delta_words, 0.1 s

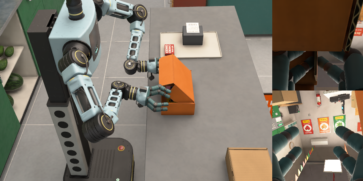R 77 1037 1034, 97 12 -21, 23 -14 96, 53, tips 18 -35 131, 19 34 131, -19 34 131, -19 -35 131. L 130 1084 1334, 100 -2 -2, 2 3 100, 0, tips 19 4 130, 19 -8 129, -19 -8 130, -19 5 129. Base. Camera 2070, -4 68 73, 100 5 0

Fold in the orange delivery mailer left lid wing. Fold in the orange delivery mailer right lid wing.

R right 29 up 43 away 5 tipaway 13 cw 13 tipleft 12 open 1t500500500i500501500m500501500r500499500 L right 1 down 1 away 1 tipaway 0t500482490i500527482m500525485r500475484 B500500500
